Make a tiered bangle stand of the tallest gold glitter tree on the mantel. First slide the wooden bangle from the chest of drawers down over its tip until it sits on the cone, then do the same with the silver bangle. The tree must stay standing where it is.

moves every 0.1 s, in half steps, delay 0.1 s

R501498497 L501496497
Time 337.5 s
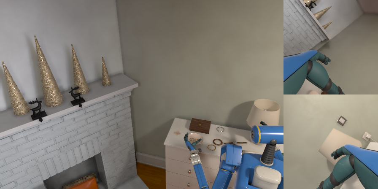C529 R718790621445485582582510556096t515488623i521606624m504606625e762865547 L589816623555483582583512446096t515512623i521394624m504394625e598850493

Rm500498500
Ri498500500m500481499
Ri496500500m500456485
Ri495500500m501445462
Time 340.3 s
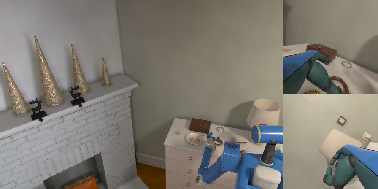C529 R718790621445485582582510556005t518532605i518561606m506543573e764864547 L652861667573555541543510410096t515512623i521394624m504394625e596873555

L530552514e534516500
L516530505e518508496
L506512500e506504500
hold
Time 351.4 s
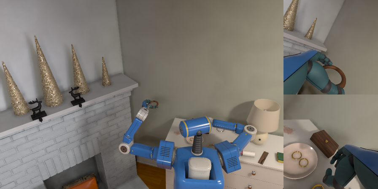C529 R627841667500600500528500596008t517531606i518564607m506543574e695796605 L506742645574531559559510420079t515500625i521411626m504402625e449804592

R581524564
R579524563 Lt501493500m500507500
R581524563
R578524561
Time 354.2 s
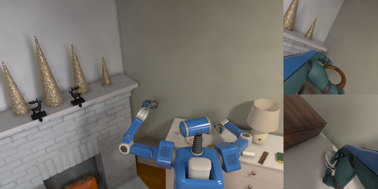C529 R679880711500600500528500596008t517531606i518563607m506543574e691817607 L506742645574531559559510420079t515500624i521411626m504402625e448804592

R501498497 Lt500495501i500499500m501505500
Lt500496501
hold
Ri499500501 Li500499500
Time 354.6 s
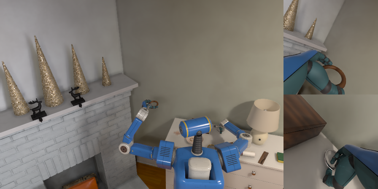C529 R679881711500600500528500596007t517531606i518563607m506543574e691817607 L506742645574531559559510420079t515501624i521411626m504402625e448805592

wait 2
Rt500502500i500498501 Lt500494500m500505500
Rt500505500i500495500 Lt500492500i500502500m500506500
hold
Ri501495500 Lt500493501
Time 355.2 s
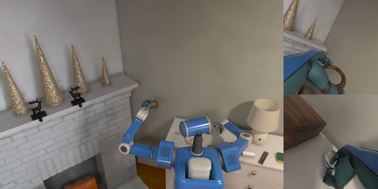C529 R679880711500600500528500596005t517532606i518561608m506543574e691817607 L506742645574531559559510420079t515500624i521410626m504402625e448804592

Ri500495500 Lt500495501i500499500m500505501
Rt500501500 Lt500496501i500498500
Rt500497500i500495500 Lm500506500
Rt500499500i500499500 Lt500493500i500501500m500507500
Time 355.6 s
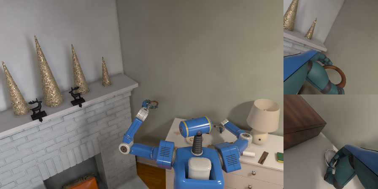C529 R679880711500600500528500596000t517536606i519556608m506543574e691817607 L506742645574531559559510420079t515500624i521411626m504402625e448804592

Rt501505497i501495497m500500498
R499502498t501511495i502491494m500500497
Rt502513493i503489492m500500497 Lt500493501m501505500
Ri502490494m500500497 Lt500494501i500499500
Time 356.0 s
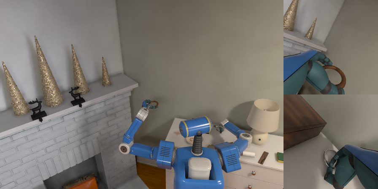C529 R679881711500600500528500596000t518536605i519554607m506543572e691817607 L506742645574531559559510420078t515500624i521412626m504402625e448804592

Rt501513494i502488493m500500497 Lt500496501i500498500
R501502497m500500497 Li500499500
Rt501512494i502488493m500500497 Lt500493500i500501500m500507500
R499502498 Lt500492500
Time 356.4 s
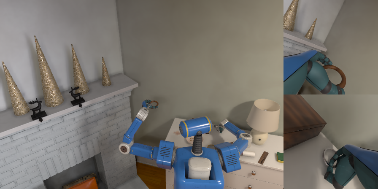C529 R679881711500600500528500596000t518537605i520554607m506543569e691817607 L506742645574531559559510420080t515501624i521410626m504402625e448804592

Rm500500497
Lt500493501m500505500
Lt499495501i500499500
Rm500501498 Lt499497501i500498500
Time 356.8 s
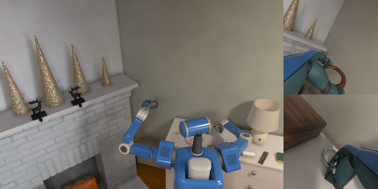C529 R679880711500600501528499596000t517537605i519554607m506543565e691817607 L506742645574531559559510420078t516500624i521412626m504402625e448804592

hold
Lt500493500i500501500m500506500
Lt500491500
R502498499500500500500 Li500502500
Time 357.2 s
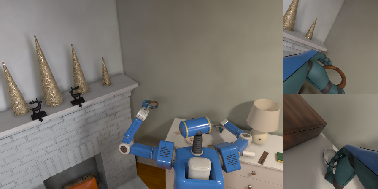C529 R679880711500600501528499596000t517537605i519554607m506544563e691817607 L506742645574531559559510420080t515501624i521410626m504402625e448804592

R502494499 Lt500493501
R503490497497500499500 Lt500496501i500499500m501505501
R503482497 Lt500497501i500498500
R501476497498498501500 Lm501506501
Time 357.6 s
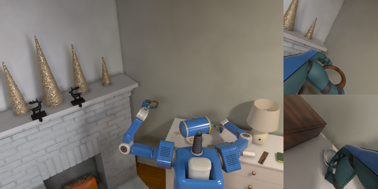C529 R679880711500600500528500596000t517538605i519554607m506544563e691817607 L506742645574531559559510420079t515500624i521412626m504402625e448804592

R498460494 Lt500493500i500501500m500507500
R497440490500500500500 Lt500492501
R491416484
R484400476 Lt500492501
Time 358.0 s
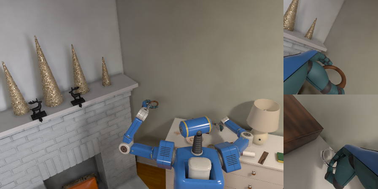C529 R679872710500600499528501596000t517538605i519554608m506544563e693813606 L506742645574531559559510420079t515501624i521411626m504402625e448804592

R476396464503498501500
R469398455505494503500e530450468
R463406444509490501500
R459414437511488503500
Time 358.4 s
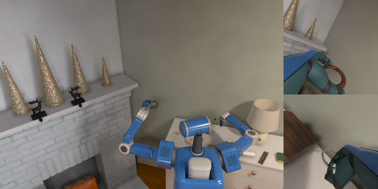C529 R674852704500600501526499597000t517538605i519554608m506544563e698803600 L506742645574531559559510420078t515500624i521412626m504402625e448805592

R454420428514486504500
R451428425516484503500
R448430422516482505500t503511495i503487491m500501499
R448430422518480505500
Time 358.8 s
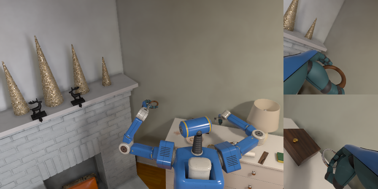C529 R665835690498599512516489598000t517538605i519554608m506544563e705796588 L506742645574531559559510420078t515500624i521412626m504402625e448804592

R448432422518480505500
R448434422518478505500
R448432422519478507500
R448430422521478506500e509456428
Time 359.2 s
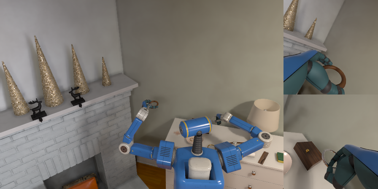C529 R653821675493597524503476597000t518537605i519554608m506545562e710789575 L506742645574531559559510420078t515500624i521412626m504402625e448804592

R448428428521478506500e502456434
R445426433521478506500
R445422438521476506500
R444420442521478506500
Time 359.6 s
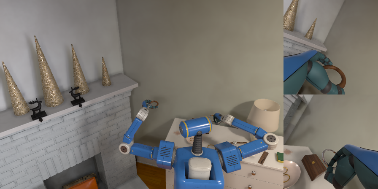C529 R642806660484591537489461591000t518537605i519554608m506545562e711780560 L506742645574531559559510420078t515500624i521412626m504402625e448805592

R444416450523478505500
R444412455523478505500
R444414461520478504500
R442412464520478504500
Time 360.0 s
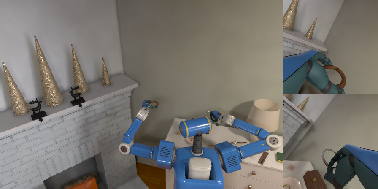C529 R631791651476585547478448582000t518537605i519554608m506545562e710775552 L506742645574531559559510420078t515500624i521412626m504402625e448804592

R441410466518478505500
R442410468519480507500
R442410470518482505500e497496549
R443410472518482505500e490492560
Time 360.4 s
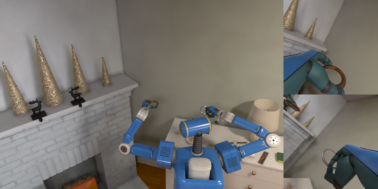C529 R616770643464576555467435568000t518537605i519554608m506545562e710774557 L506742645574531559559510420078t515500624i521412626m504402625e448804592

R443410474516484503500e484488570
R443410474514486504500
R450424476511488503500
R460440481509492503500
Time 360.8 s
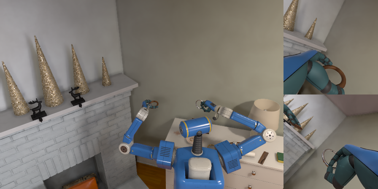C529 R604750638456568558461427556000t518537605i519554608m506545562e706772572 L506742645574531559559510420078t515500624i521412626m504402625e448804592

R477462486507496502500
hold
hold
hold
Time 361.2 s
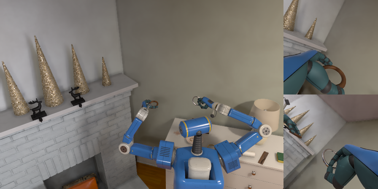C529 R598742635453565560460424551000t518537605i519554608m506545562e703769579 L506742645574531559559510420078t515500624i521412626m504402625e448804592

hold
hold
R501496497
R501492497 L501492497
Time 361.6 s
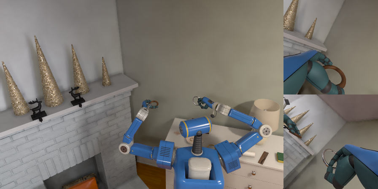C529 R598742635453565560460424551000t518537605i519554608m506545562e703769579 L506742645574531559559510420078t515500624i521412626m504402625e448804592

R501484497e501488497 L501484497e500488500
R503476497e501476497 L503476495e500478500
R503470495e501470497 L503468495e501472502
R501464496e500466500 L501462496e500466500
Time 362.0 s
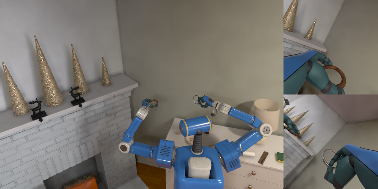C529 R598739636453565560460424551000t518537605i519554608m506545562e703766578 L506739645574531559559510420078t515500624i521412626m504402625e448802592

R501456496e499464503 L501456497e499458498
R501450497e498462507 L501450497e499452496
R501452497e499462504 L501452497e499454498
R503460497e500464500 L501458497e500462500
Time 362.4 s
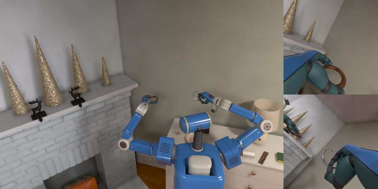C529 R598730635453565560460424551000t518537605i519554608m506545562e703759579 L506729645574531559559510420078t515500624i521412626m504402625e448793591

R503462495t501510495i503487490e502464499 L503462495e501464502
R503460495e502462499 L503460495e501464502
R501456497e500458500 L501456497e500460500
R501460497e500462500 L501458497e500462500
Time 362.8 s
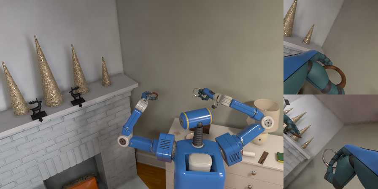C529 R598721635453565560460424551000t518537605i519554607m506545562e703750579 L506721645574531559559510420078t515500624i521412626m504402625e448785591

R501460497e500464500 L501460497e500462500
R501460497e501466502 L503460495e500464500
R503462497e502466499 L503462495e500466500
R503464495e502466499 L501462497e500466500
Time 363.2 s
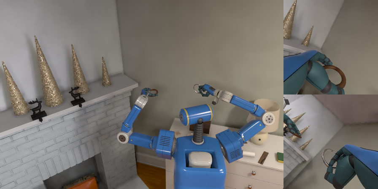C529 R598713636453565560460424551000t518537605i519554607m506545562e702742579 L506713645574531559559510420078t515500624i521412626m504402625e448777591

R503460495e500464500 L501460497e500464500
R501462496e501464502 L501462497e500464500
R501462497e501462502 L503462495e500464500
R501456497e500458500 L503456495e500458500
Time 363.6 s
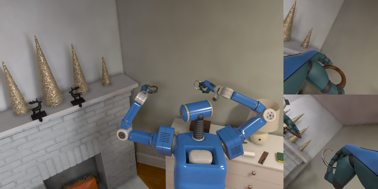C529 R598707635453565560460424551000t518537605i519554607m506545562e703735579 L506707645574531559559510420078t515500624i521412626m504402625e448769591

R503454497e500460500 L501454497e500458500
R503456495e500462500 L501456497e500460500
R501462496e500464500 L503460495e500464500
R501462497e501464502 L503460495e500464500
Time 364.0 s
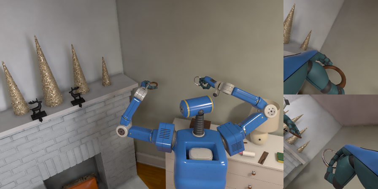C529 R598697635453565560460424551000t518537605i519554607m506545562e703726579 L506697645574531559559510420078t515500624i521412626m504402625e448760591

R503460497e503462501 L501460497e500462500
R503456495e502458499 L501456497e501460502
R501454496e500456500 L503452495e501456502
R501456497e500458500 L503454495e500458500
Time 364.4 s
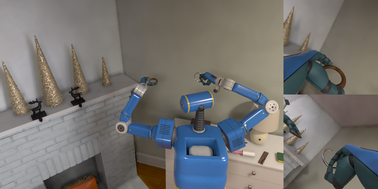C529 R598689635453565560460424551000t518537605i519554607m506545562e703718579 L506689645574531559559510420078t515500624i521412626m504402625e448752591

R503458497e500462500 L501458496e500460500
R503460495e500464500 L501460497e500464500
R503458495e501464502 L501458497e500462500
R501458497e501462502 L503458497e500462500
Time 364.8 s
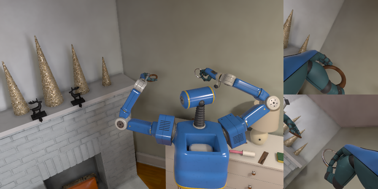C529 R598681635453565560460424551000t518537605i519554607m506545562e703709579 L506680645574531559559510420078t515500624i521412626m504402625e448744591

R501460497e500462500 L503460495e500462500
R501462496e502464499 L503462495e500464500
R503460495e500464500 L501460496e500462500
R503460495e501464502 L501458496t499493500m501507500e500462500
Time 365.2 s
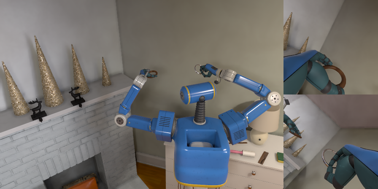C529 R598673635453565560460424551000t518537605i519554607m506545562e703701579 L506672645574531559559510420078t515500624i521412626m504402625e448736591

R503458497e501462502 L503458497e500462500
R501460497e502460499 L503460497e501462502
R501466497e503462497 L503466497e501468502
R503472495e505468494 L501472496m500506500e501476502
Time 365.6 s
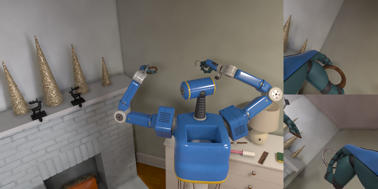C529 R598664636453565560460424551000t518537605i519554607m506545562e703693579 L506664645574531559559510420079t515500624i521412626m505402625e448727592

R503482495e503480497 L501480496e501484502
R503490495 Lt500494501i500499500m500505500
Lt500495501
L503496497
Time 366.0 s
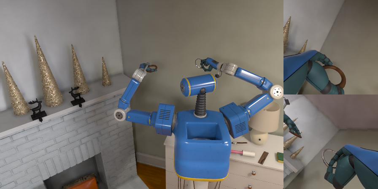C529 R598662635453565560460424551000t518537605i519554607m506545562e703688578 L506661645574531559559510420079t515500624i521411626m504402625e449724592

Lt500493501i500501500m500507500
hold
hold
R501496496 B500503504
B501509514
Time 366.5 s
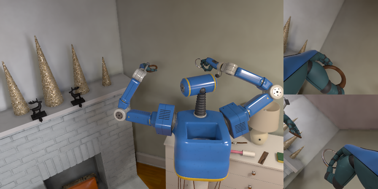C529 R598662636453565560460424551000t518537605i519554607m506545562e703688578 L506661645574531559559510420078t515500624i521412626m504402625e448724592

B501517527
B501524539
B501531550
B501537559
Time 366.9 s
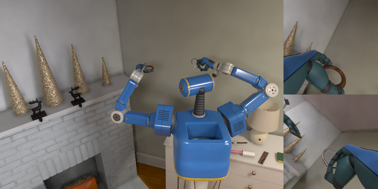C529 R588662638448564556457423548000t518537605i519554607m506545562e693688590 L496660640569532565565511425078t515500625i521412626m504402625e438724583

B500542566
B500544571
B500546575
B500545575
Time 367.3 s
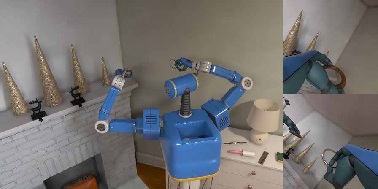C529 R546662640438565544448424539000t518537605i519554607m506545562e661688614 L454662625555531577579509439078t515500625i521412626m504402625e414725556

B500544572
B500541568
Rt501510496i503486489 B500537562
B501533555
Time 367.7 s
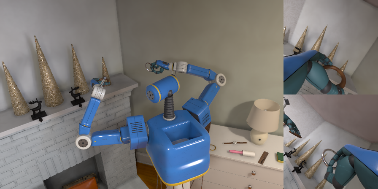C529 R503662630430565530440424526000t518537605i519554607m506545562e624688631 L417662595537531587590509458078t515500625i521412626m504402625e394724521

B501527543
B501520531
B501512520
hold
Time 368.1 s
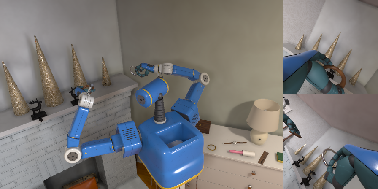C529 R478662620427565520437424517000t518537605i519553607m506545562e599688638 L398662574525531592595509471078t515500625i521412626m504402625e386723497

B505500501
B512500499
B520500499
B528501499
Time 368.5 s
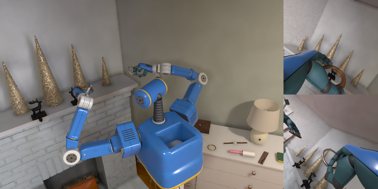C529 R477661621426565519437424516000t518537605i519553607m506545562e596689640 L398661573523531592596510473078t515500625i521412626m504402625e384723497

R482502508499498498500 B536502500
B544502500
R480500504 B549502500
B555502500
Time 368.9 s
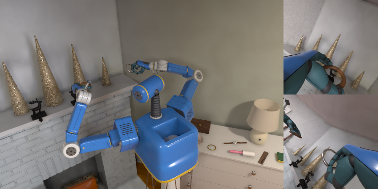C529 R470661635426565519437424516000t518537605i519553607m506545562e586688654 L390661587523531592596510473078t515500625i521412626m504402625e376724510

B559501500
B564501500
B566501500
B569502500
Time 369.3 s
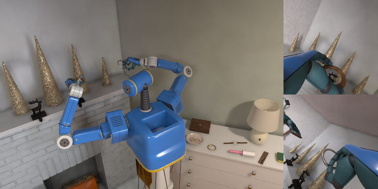C529 R454661656427565519437424516000t518537605i519553607m506545562e572688676 L374661608523531592596509472078t515500625i521412626m504402625e362724532

B569502500
B569502500
B570502500
Lt501493500 B569502499
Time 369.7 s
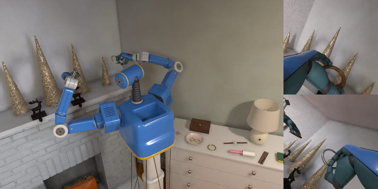C529 R439661684426565518437424516000t518537605i519553607m506545562e556688701 L360661636523531592596510473078t515500625i521412626m504402625e346724557

B566502500
B561502500
B556502500
B550501500
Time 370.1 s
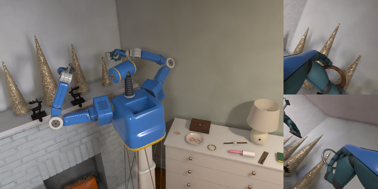C529 R423661706426565519437424516000t518537605i519553607m506545562e540689726 L344661658523531592596510472078t516500624i521412626m504402625e330724582

Lt499495501i500499500m500505500 B544501500
Lt499496501i500498500 B537501500
B530501500
Lt500494500i499500500m500506500 B523501500
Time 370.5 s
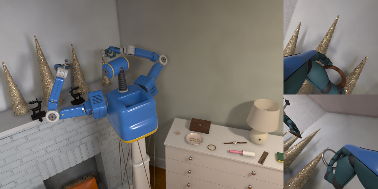C529 R411662725427565518437424516000t518537605i519553607m506545562e530689743 L332661678524531592596509472079t516501624i521411626m504402625e320724599

Lt500492500i500502500 B514501500
B506500500
hold
Lt499495501i500499500m501505500
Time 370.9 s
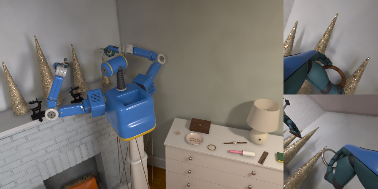C529 R408661730426565518437424516000t518537605i519553607m506545562e526689749 L329661682523531592596510472078t516500624i521412626m504402625e316724605

Lt499496501i500498500
Lt499497501
Lt500495501m500506501
Lt500492500i500501500
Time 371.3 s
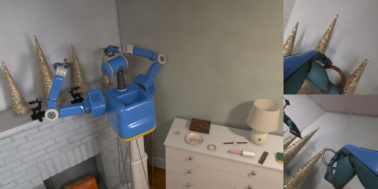C529 R409661729426565519437424516000t518537605i519553607m506545562e526689749 L330661681523531592596510472080t515501624i521410626m504402625e316724605

Li500502500
Lm500507500
Lt500493501
Lt500494501m500506500
